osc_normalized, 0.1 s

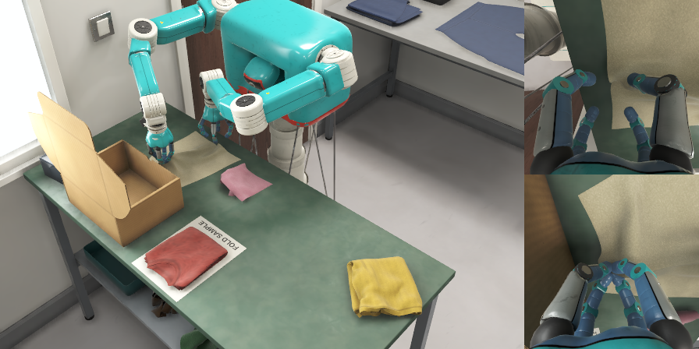R 492 -67 57, -2 -1 -100, -70 72 1, 0, tips 0 -8 124, 8 0 123, 0 6 123, -5 0 121. L 277 -60 52, 1 0 -100, 72 70 0, 55, tips 0 34 122, 34 0 124, 0 -34 124, -34 0 123. Base. Camera 1237 1292 1257, -50 -58 -64, -74 67 -3

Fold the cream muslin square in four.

[0.000, 0.000, 0.000, 0.000, 0.000, 0.000, 1.00, 0.000, 0.000, 0.000, 0.000, 0.000, 0.000, 0.000, 0.000, 0.000, 0.000, 0.000, 0.000, -0.004, -0.002, -0.006, 0.000, 0.000, 0.000, 0.13, 0.000, 0.000, 0.000, 0.000, 0.000, 0.000, 0.000, 0.007, -0.001, 0.000, 0.000, 0.000, 0.000, 0.000, 0.000]
